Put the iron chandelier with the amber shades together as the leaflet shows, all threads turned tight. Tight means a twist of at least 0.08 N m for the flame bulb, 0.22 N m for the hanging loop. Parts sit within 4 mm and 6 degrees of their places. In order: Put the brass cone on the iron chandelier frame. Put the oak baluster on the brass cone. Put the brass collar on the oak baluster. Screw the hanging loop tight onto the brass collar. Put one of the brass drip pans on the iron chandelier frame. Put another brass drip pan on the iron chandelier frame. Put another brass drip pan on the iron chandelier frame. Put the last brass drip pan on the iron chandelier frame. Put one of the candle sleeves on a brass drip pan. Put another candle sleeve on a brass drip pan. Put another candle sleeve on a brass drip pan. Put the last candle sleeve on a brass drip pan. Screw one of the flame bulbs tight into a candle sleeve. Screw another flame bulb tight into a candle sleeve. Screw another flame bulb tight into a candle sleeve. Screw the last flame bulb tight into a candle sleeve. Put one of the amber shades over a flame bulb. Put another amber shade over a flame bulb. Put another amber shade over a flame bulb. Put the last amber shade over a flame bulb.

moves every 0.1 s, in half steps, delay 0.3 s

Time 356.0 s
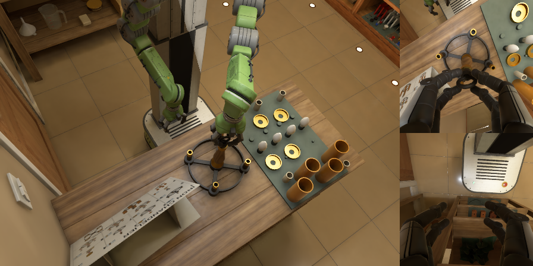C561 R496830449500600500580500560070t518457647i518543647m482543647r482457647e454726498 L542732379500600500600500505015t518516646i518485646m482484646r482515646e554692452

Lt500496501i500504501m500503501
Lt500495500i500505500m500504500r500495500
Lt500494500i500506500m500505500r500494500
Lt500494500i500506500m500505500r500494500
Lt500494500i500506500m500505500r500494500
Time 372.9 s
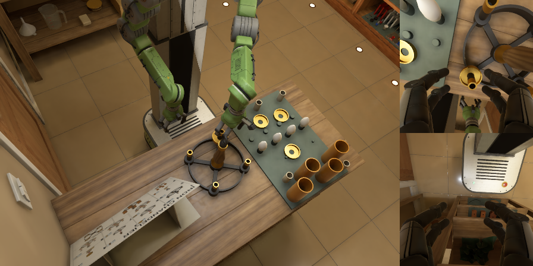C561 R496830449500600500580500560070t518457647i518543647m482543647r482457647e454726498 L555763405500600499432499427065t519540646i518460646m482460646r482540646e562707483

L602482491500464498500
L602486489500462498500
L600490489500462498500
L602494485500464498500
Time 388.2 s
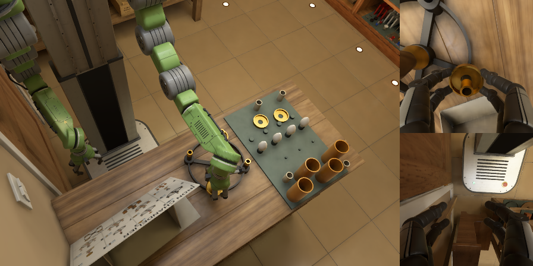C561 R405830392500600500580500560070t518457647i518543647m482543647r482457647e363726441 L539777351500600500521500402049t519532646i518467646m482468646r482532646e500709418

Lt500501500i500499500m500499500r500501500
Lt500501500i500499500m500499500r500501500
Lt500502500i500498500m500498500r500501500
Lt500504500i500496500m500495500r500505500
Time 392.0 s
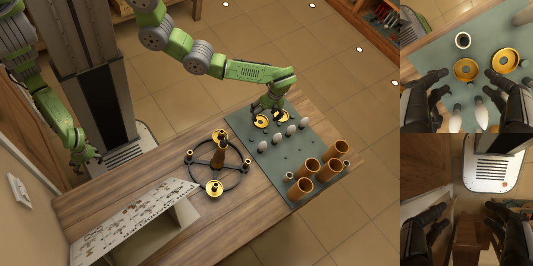C561 R405830392500600499580501560070t518457647i518543647m482543647r482457647e363726441 L592772429500600500600500508066t519541647i518459646m482459646r482541646e518713450

hold
L498498500
hold
L498504500500492500500
L498516500502480500500
L498528500502478498500
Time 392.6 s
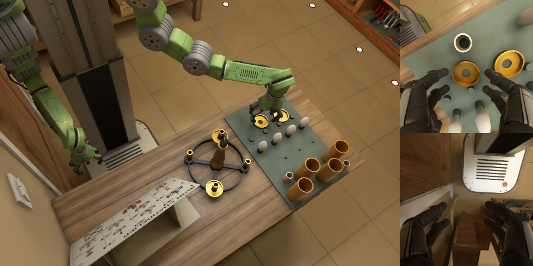C561 R405830392500600500580501560070t518457647i518543647m482543647r482457647e363726441 L592776430500600500600500508066t519541647i518459646m482459646r482541646e518714450

L498538500500486498500
L496534502t500495500i500505500m500505500r500495500
L496518502
Lt500495500i500505500m500505500r500495500
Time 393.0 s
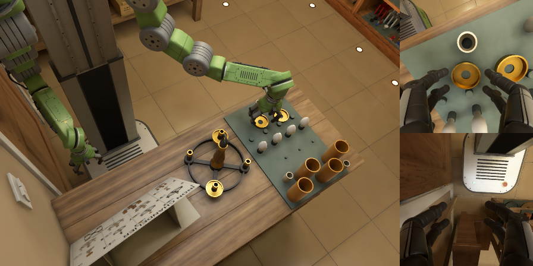C561 R405830392500600500580501560070t518457647i518543647m482543647r482457647e363726441 L592780430500600501598500519066t519541647i518459646m482459646r482541646e518715450

Lt500495500i500505500m500505500r500495500
L498498500t500495500i500505500m500505500r500495500
Lt500495500i500505500m500505500r500495500
Lt500497499
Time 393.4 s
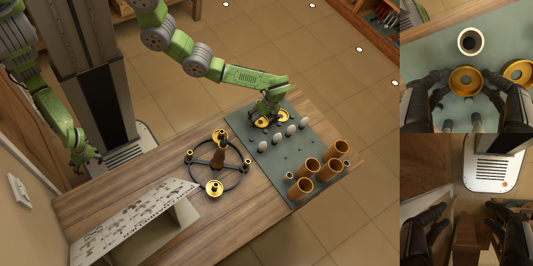C561 R405830392500600500580501560070t518457647i518543647m482543647r482457647e363726441 L592785430500600500598500521057t519536647i518463646m482463646r482537646e517716450

Lt500492498i500513498m500513498r500488498
Lt500487496i500521495m500520495r500480495
Lt500486497i500522495m500521495r500479495
hold
Li500520495
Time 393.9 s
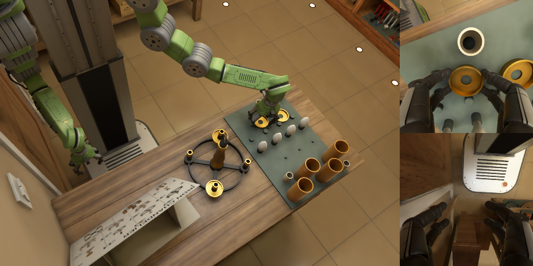C561 R405830392500600500580501560070t518457647i518543647m482543647r482457647e363726441 L592784430500600500598500521050t519533646i518466647m482466646r482534647e517716450

hold
L498498500
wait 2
L496476494
L492450488500498500500
L485428470500490500500
Re500500500 L477420451500480500500e494474482
L472420433500472500500
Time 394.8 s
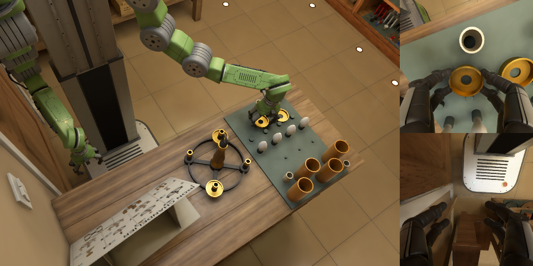C561 R405830392500600500580501560070t518457647i518543647m482543647r482457647e363726441 L592781429500600500598500521049t519532646i518467646m482466646r482533646e517716450

L466430421500468502500
L464444415500464502500
L466454413500462502500
L466464415500462502500
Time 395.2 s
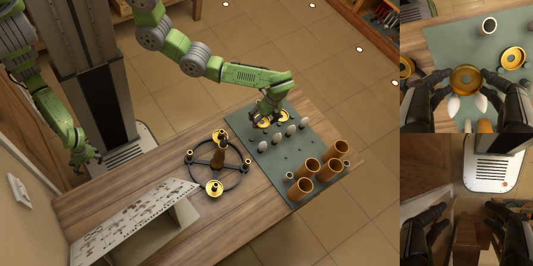C561 R405830392500600499580501560070t518457647i518543647m482543647r482457647e363726441 L587765418501600500593499537049t519532646i518467646m482466646r482533646e515712447

L464472415500462500500
L462482415500462500500
L464490415498462500500
L466510417498464500500
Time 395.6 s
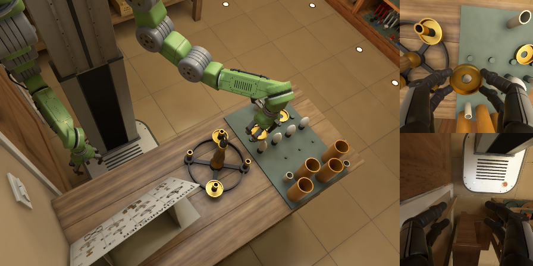C561 R405830392500600500580501560070t518457647i518543647m482543647r482457647e363726441 L580757399500600501579499561049t519532646i518467646m482466646r482533646e515709439

L468528425498466500500
L475540447498478500500
L485542470
L494526490
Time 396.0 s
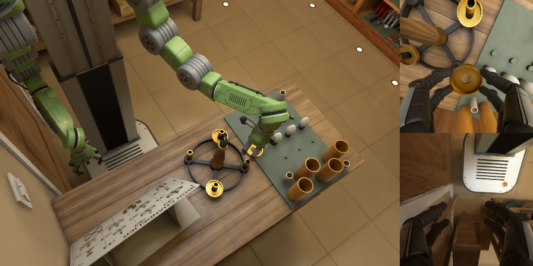C561 R405830392500600500580501560070t518457647i518543647m482543647r482457647e363726441 L573757381500600501559499580049t519532646i518467646m482466646r482533646e514708430

L498508500
hold
hold
L498498502
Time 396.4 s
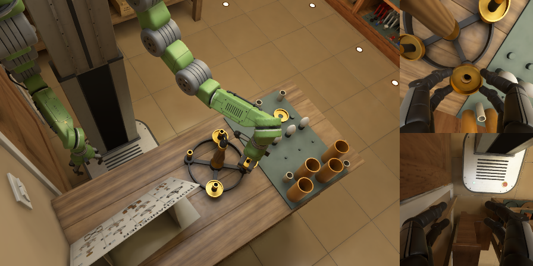C561 R405830391500600500580500560070t518457647i518543647m482543647r482457647e363726441 L570764375500600501554500584049t519532646i518467646m482466646r482533646e514710426

hold
L498500502
L498502504
L496504506
L496506504
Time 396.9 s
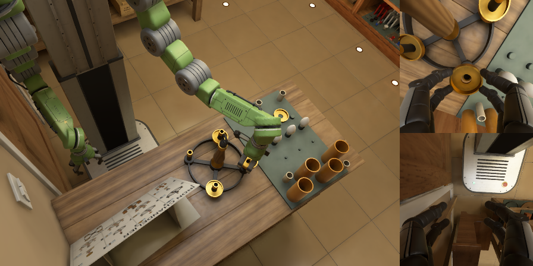C561 R405830392500600500580500560070t518457647i518543647m482543647r482457647e363726441 L570764375500600500554500584049t519532646i518467646m482466646r482533646e513711426

L498508502
L498506500
L498504500
hold
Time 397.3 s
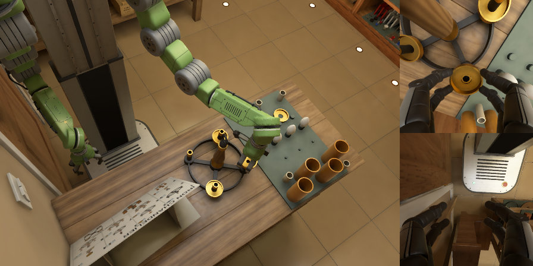C561 R405830392500600500580500560070t518457647i518543647m482543647r482457647e363726441 L570766375500600500554500584049t519532646i518467646m482466646r482533646e513711427

hold
hold
L498518502t499479494i501531490m501531490r501469490
L498538502t499472490i501541483m501541483r501459483
L498544502t499471490i501541483m501542483r501459483
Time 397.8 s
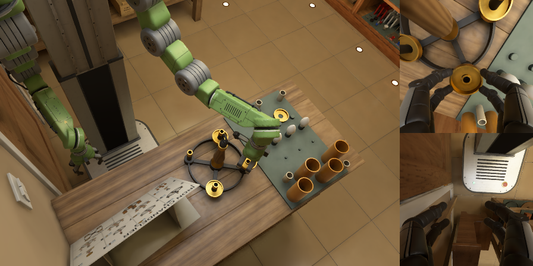C561 R405830392500600500580500560070t518457647i518543647m482543647r482457647e363726441 L570767375500600500554500584049t519532646i518467646m482466646r482533646e513712427

L500540500i501541483m501541483r501459483
L498534500i501541483m501541483r501459483
L498524502t499478493i501532489m501532489r501468489
L498512502t500492498i500512498m500512498r500488498
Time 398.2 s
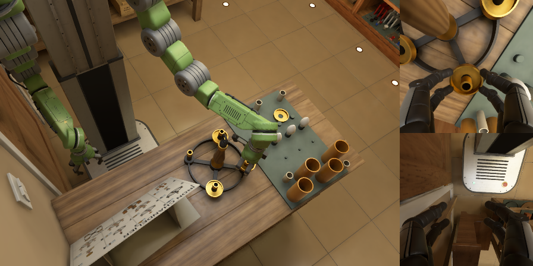C561 R405830392500600500580500560070t518457647i518543647m482543647r482457647e363726441 L570774375500600500554500584048t519532646i518468646m482467646r482533646e513713427

Lt500501500i500499500m500499500r500501500
Lt500501500i500499500m500499500r500501500
Lt500501500i500499500m500499500r500501500
Lt500502500i500498500m500498500r500501500
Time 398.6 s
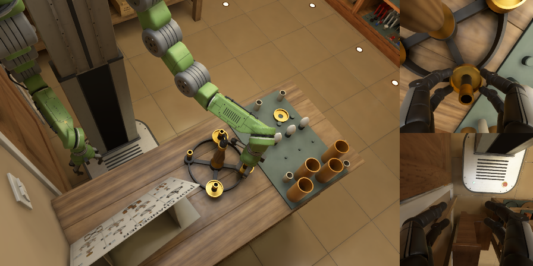C561 R405830392500600500580500560070t518457647i518543647m482543647r482457647e363726441 L570779375500600500554500584049t519532646i518467646m482467646r482533646e513714427

Lt500505500i500495500m500495500r500504500
Lt499506500i500495500m500495500r500505500
Lt499504500m500497500r500504500
Li500499500r500502500
hold
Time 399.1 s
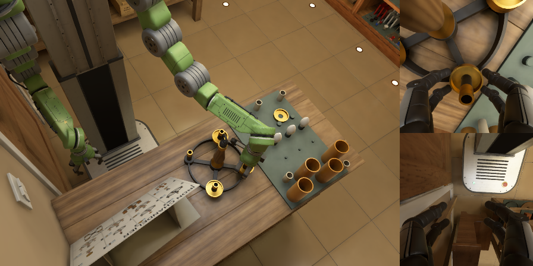C561 R405830392500600500580500560070t518457647i518543647m482543647r482457647e363726441 L570780375500600500554500584058t519537646i518463646m482462646r482537646e513714427

hold
L500476502
L502452506
L510430518
L517422534500504500500t500503500i500497500m500497500r500503500
L531424551500508500500t500506500i500494500m500494500r500506500
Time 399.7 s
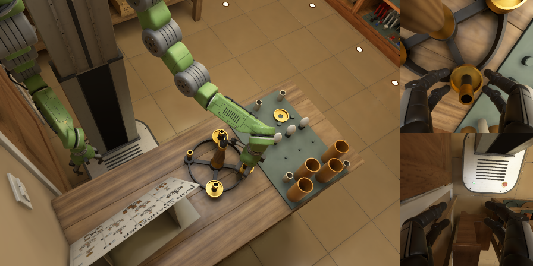C561 R405830392500600500580500560070t518457647i518543647m482543647r482457647e363726441 L570778375500600500554500584063t518540646i518461646m482460646r482540646e513714427

L542438569502512500500
L548458579502514502500
L552476585502514502500
L554490589502514500500
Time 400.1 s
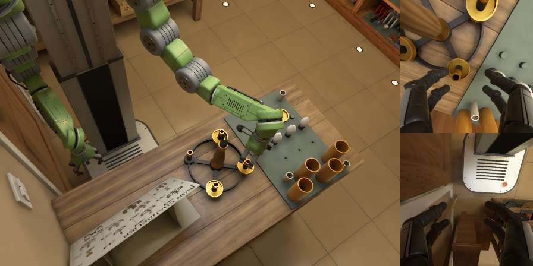C561 R405830392500600500580500560070t518457647i518543647m482543647r482457647e363726441 L574762382501600499557500582068t518543646i518458646m482458646r482542646e514711430

L554500589502516500500
L554510589500516500500
L554514587500514500500
L552518585502514498500
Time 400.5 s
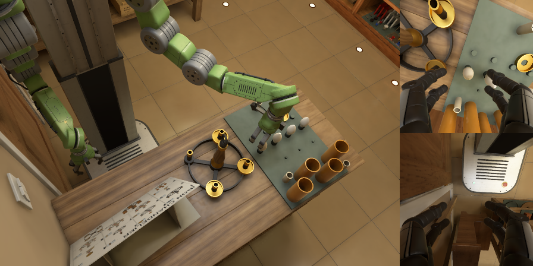C561 R405830392500600500580500560070t518457647i518543647m482543647r482457647e363726441 L584756397500600500564500577075t518546646i518455646m482455646r482545646e519708437

L552522585502516498500
L550526585500516498500
L550530583500514498500
L546540577500512498500
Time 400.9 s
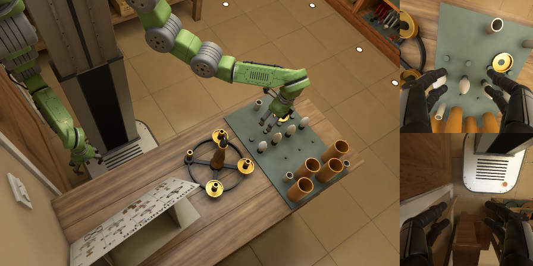C561 R405830392500600500580500560070t518457647i518543647m482543647r482457647e363726441 L598760418500600500573500568075t518546646i518455646m482455646r482545646e526707444

L542546567500510498500
L527548545500506498500
L513540524
L502522508
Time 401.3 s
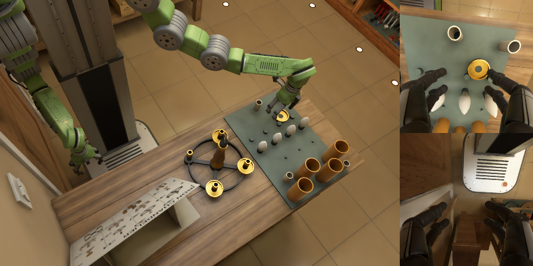C561 R405830392500600500580500560070t518457647i518543647m482543647r482457647e363726441 L609767436499600500580501560075t518546646i518455646m482455646r482545646e533705451

L498506502
hold
hold
L498514500
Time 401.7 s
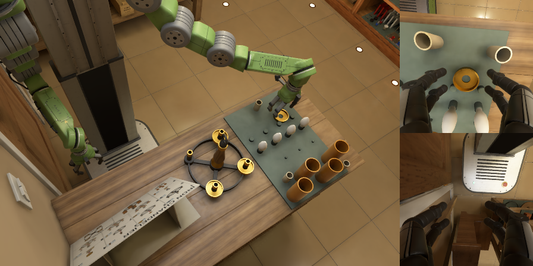C561 R405830392500600499580501560070t518457647i518543647m482543647r482457647e363726441 L613776443499600499582501557075t518546646i518455646m482455646r482545646e537704453

L498532500
L496538500
L496532500t500497500i500503500m500503500r500497500
L498520500502500498500t500494500i500505500m500506500r500495500
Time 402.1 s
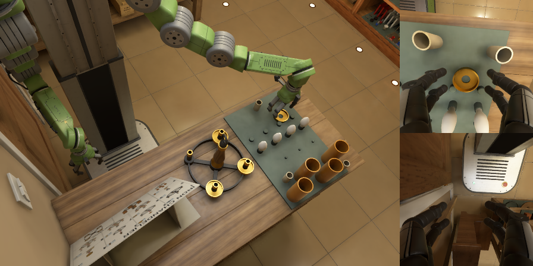C561 R405830392500600500580501560070t518457647i518543647m482543647r482457647e363726441 L613777443500600500582500558075t518546646i518455646m482455646r482545646e537704453

L496508500i500505500r500495500
L498500500t500495500i500505500m500505500r500495500
Lt500495500i500505500m500505500r500495500
Li500505500r500495500
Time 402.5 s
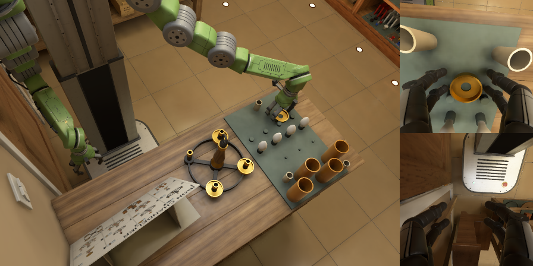C561 R405830392500600500580501560070t518457647i518543647m482543647r482457647e363726441 L613784443500600500582500557070t518543646i518457646m482457646r482543646e538704453

Lt500498500m500504500
Lt500493499i500513498m500514498r500486498
Lt500486498i500521496m500523496r500477496
Lt500487497i500519496m500524495r500477495
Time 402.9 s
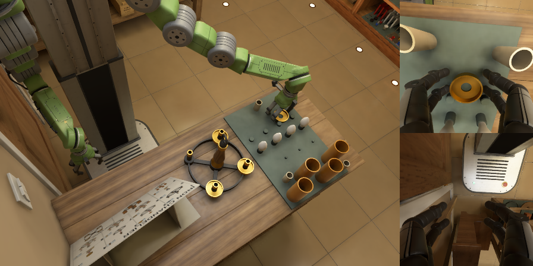C561 R405830392500600500580501560070t518457647i518543647m482543647r482457647e363726441 L613785443500600500582499557059t518537646i518462646m482461646r482539646e538704453

Lt500506501i500492502m500503501r500498500
Lt500511502m500504501r500498500
Lr500497500
Lm500505500r500495500
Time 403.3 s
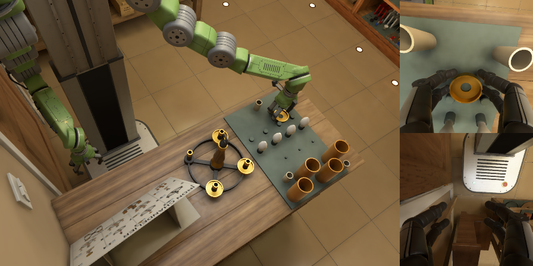C561 R405830392500600499580501560070t518457647i518543647m482543647r482457647e363726441 L613785443500600500582499557029t518525644i518479643m482462646r482537646e538704453

L496496500m500506500
L492476494r500494500
L488452486m500507500r500493500
L477430469500498500500r500492500
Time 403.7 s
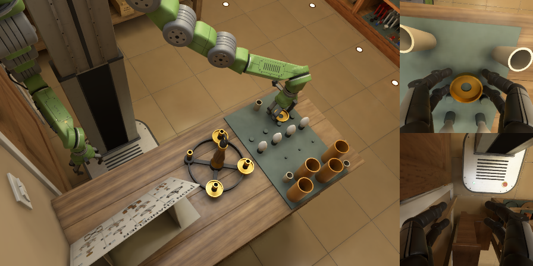C561 R405830392500600499580501560070t518457647i518543647m482543647r482457647e363726441 L613784443500600500582499557053t518535646i518466647m482462647r482539647e538704453

L465418449500492500500m500507499r500491499
L458416435500490500500m500508499r500491499
Re500500500 L456420427500488502500r500490499e477484471
L458424421500488502500m500509499
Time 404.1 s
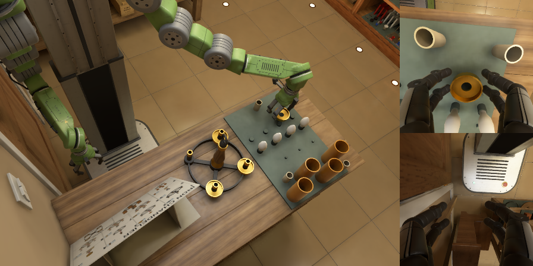C561 R405830392500600499580501560070t518457647i518543647m482543647r482457647e363726441 L611776439501600500581499558055t518535646i518465647m482462647r482539647e534706452

L458430419500486502500r500489498
L458434415498486502500m500510498
L456436413498486502500r500489498
L452440411500486502500m500511498r500489498
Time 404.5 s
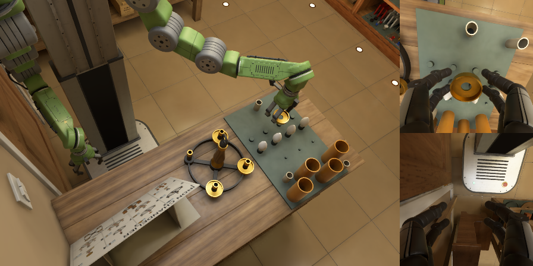C561 R405830392500600500580501560070t518457647i518543647m482543647r482457647e363726441 L602759424501600501576498565055t518535646i518465647m482462647r482538647e528705446

L450444411500486502500m500512498r500488498
L448446409500486502500
L446450411500484502500m500513498
L442452413498484500500r500487498
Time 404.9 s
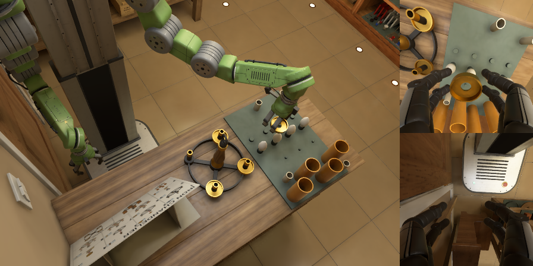C561 R405830392500600499580501560070t518457647i518543647m482543647r482457647e363726441 L595747408501600500570499572055t518535646i518465647m482462647r482538647e525701438

Re500500500 L438456416498486500500m500514498e477460463
L432460418500486502500e473454463
Re504496498 L426460422500484502500m500515497r500486497e469458465
Re502500500 L420466426498484500500e463466471
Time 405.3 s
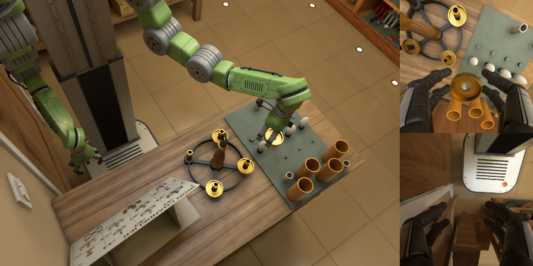C561 R405830392500600500580501560070t518457647i518543647m482543647r482457647e363726441 L582735386501600501560499580055t518535646i518465647m482462647r482538647e521696428

Re500504500 L412474434498484500500m500516497r500485497e457472477
Re500504500 L405480444500484500500e454482483
Re500504500 L397490457500484502500m500516497r500484497e450490491
L391502475500484502500m500517497e444502505
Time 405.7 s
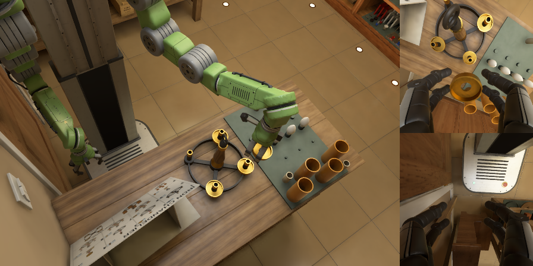C561 R405830392500600500580500560070t518457647i518543647m482543647r482457647e363726441 L569728371500600501551499586055t518535646i518465647m482462647r482538647e515687421

Re502500498 L392512495500484500500r500483497e441512522
L396526519500484500500e441528540
Re500504500 L403538536500486502500m500518497e443546551
L417552552500486502500r500482497
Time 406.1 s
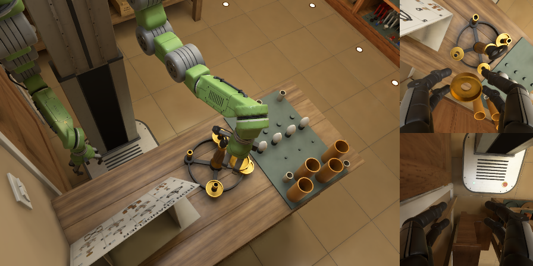C561 R405830392500600500580501560070t518457647i518543647m482543647r482457647e363726441 L548726359501600501541499591055t518535646i518465647m482462646r482538646e503685419

L432564562500486502500m500519497
L444576563500488502500r500481497
L454584561502490502500
L463592559502492502500m500520497r500480497e468552565
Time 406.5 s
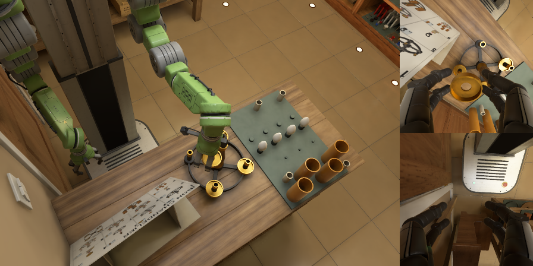C561 R405830392500600500580500560070t518457647i518543647m482543647r482457647e363726441 L527732363501600500530500595055t518535646i518465647m482462647r482538646e490694430

L469592551500492502500
L479576539
L487556524500498500500m500521496r500479496
L494532512
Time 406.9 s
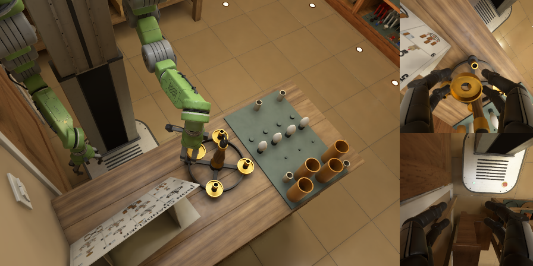C561 R405830392500600500580500560070t518457647i518543647m482543647r482457647e363726441 L514751378500600500521500598055t518535646i518465647m482462647r482538647e482707445

hold
Lm500522496r500478496
Lm500522495
hold
